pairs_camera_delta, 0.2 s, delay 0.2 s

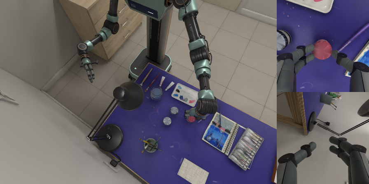R -308 -86 920, 36 89 -27, 30 -38 -88, 29, tips 0 -23 145, 12 22 147, -12 22 146. L 337 158 877, 6 39 92, 96 24 -16, 38, tips 0 28 145, 12 -27 147, -12 -27 147. Camera 940, -6 -38 -92

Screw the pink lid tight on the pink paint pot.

R: position x=+0 y=-1 z=+0 rotation rx=-0.1 ry=+0.1 rz=+0.0 thumb thumb_x=+0 thumb_y=+0 thumb_z=+0 index index_x=+0 index_y=+0 index_z=+0 middle middle_x=+0 middle_y=-1 middle_z=+0 | L: position x=+0 y=+4 z=+19 rotation rx=+0.0 ry=+0.2 rz=+0.5 grip=+1 thumb thumb_x=+0 thumb_y=-1 thumb_z=+0 index index_x=+0 index_y=+0 index_z=+0 middle middle_x=+0 middle_y=+0 middle_z=+0
